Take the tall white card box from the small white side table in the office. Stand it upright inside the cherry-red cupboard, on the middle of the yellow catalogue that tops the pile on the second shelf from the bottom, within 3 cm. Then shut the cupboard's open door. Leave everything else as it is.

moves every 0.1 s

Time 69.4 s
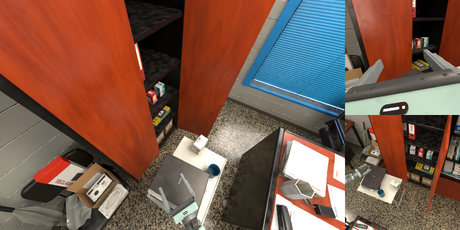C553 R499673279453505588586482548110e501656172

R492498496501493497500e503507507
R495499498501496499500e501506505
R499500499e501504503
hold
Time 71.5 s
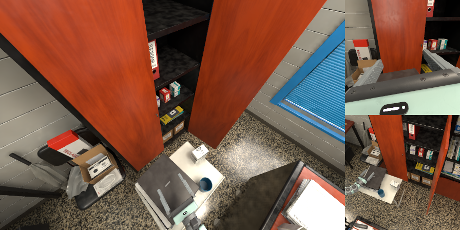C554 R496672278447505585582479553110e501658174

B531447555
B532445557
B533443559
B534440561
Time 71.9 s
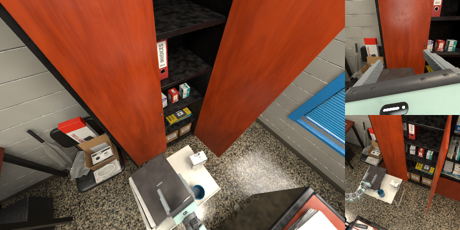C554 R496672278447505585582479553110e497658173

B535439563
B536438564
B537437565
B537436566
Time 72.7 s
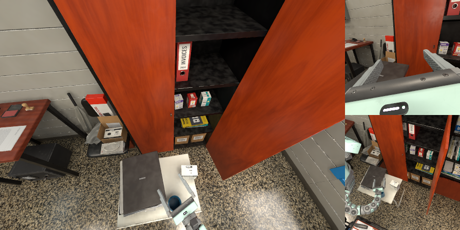C554 R496672278447505585582479553110e497658173

B537436566
B536437565
B536439563
B535441562
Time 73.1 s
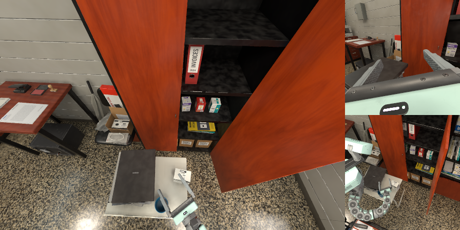C554 R496672278447505585582479553110e497658173

B534442560
B532443558
B531446556
B529448554
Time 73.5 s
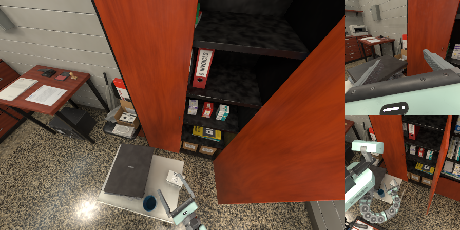C554 R497672278447505585582479553110e498658173

B528451551
B526454547
B524457544
B522460541
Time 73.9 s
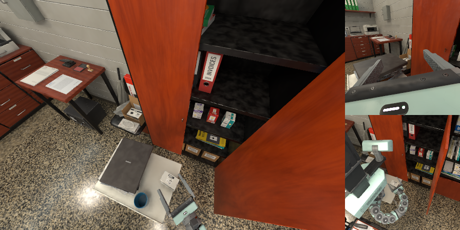C554 R497672278447505584582479553110e499658173

B520463537
B518467533
B516471530
B514475526
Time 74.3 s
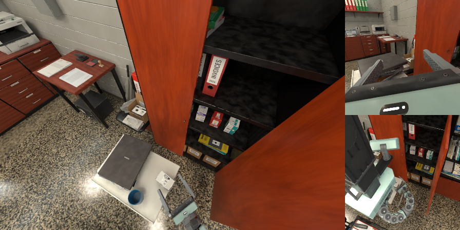C553 R497672278447505584582479553110e500658173

B511478522
B509482517
B507487513
B505492509
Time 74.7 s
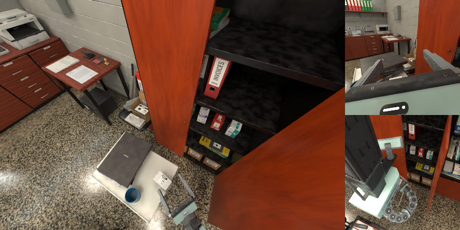C553 R497672278447506584582479553110e501658173

B502496505
hold
hold
hold
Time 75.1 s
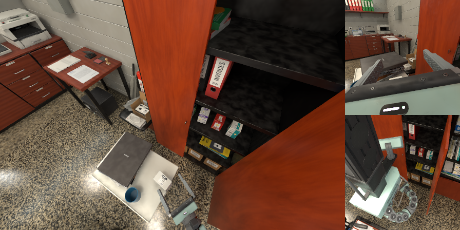C553 R496672278447506584582479553110e501658174

hold
R501505499499499500500
R502511498497498499500
R504520496494496499500
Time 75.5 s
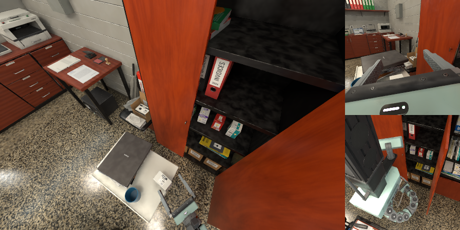C553 R497674278446507584581480555110e503659174

R506528493492494499500
R508537491489492498500
R509544490487491497500
R509547490485491497500
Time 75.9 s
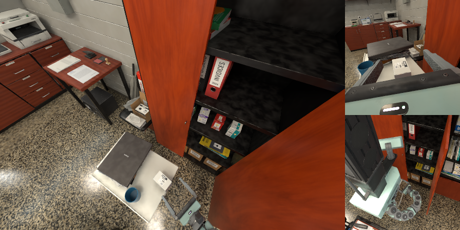C553 R500689274437520575574487565110e513660176

R509545489485492497500
R508539490487493497500
R507532492489494497500
R504523495492496498500
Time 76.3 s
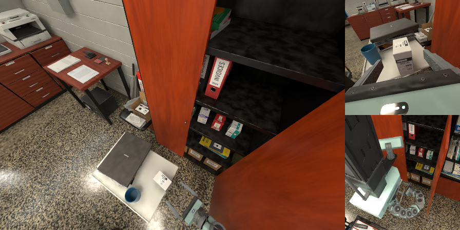C553 R503706270430535562566498575110e524661182

R503515496494498498500
R501508497497499499500
hold
hold
hold
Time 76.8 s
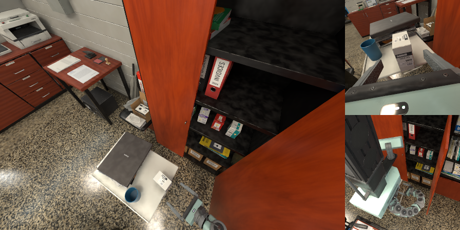C553 R504709269430538560565500576110e526661183

R496502505500500500487
R490506510500500500475
R480510518
R473513523500500500465
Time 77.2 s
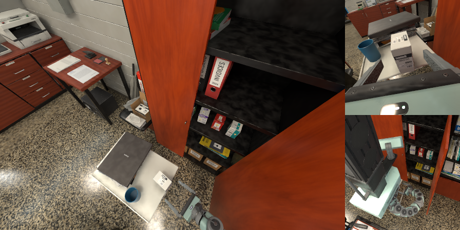C554 R500711273430538560565500576105e524663185

R469516526
R470516526500500499474
R473514523
R479511520
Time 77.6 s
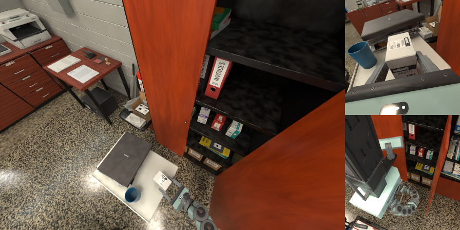C553 R487718284429538560564500577069e520669192

R486508513
R492505509
R497503504
hold
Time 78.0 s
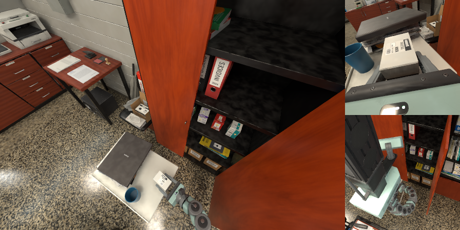C553 R483720288430538560565500576070e518672195

hold
R500500500500500500487
hold
hold
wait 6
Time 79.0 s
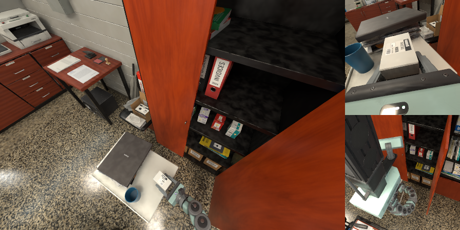C553 R483720288430538560565500576064e518672195

hold
hold
hold
R501496500
R501492499
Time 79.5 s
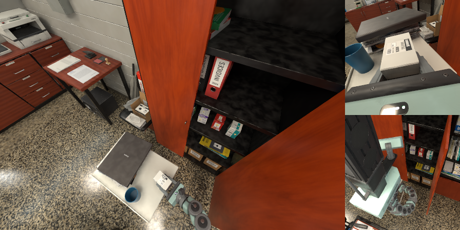C553 R483719288430538560565500576059e518671195

R504486498500501500500
R508481498500502500500e502491493
R516478500500504500500e503490493
R523479504500507501500
